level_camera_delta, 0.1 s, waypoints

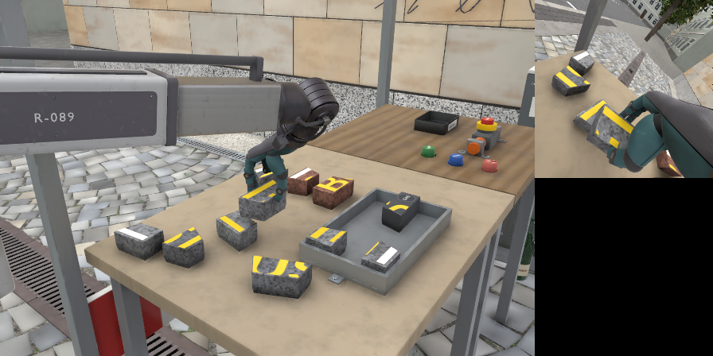R -14 422 880, 1 100 0, -77 0 63, 50, tips 15 14 122, 24 79 123, 7 79 123, -8 28 64, -17 31 56. Base. Camera 533, -1 41 91, 100 2 0

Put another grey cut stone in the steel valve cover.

R502500500500500501486t503532490i498482498m499481495r500500499l500500500 B517460500
